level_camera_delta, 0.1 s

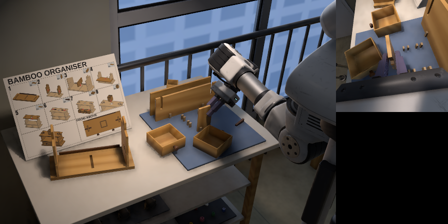R 188 990 1410, -67 63 -39, -51 0 86, 17. Base. Camera 1081, 2 58 82, 100 -3 0

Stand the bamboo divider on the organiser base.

R499498499509500485500 B500500500
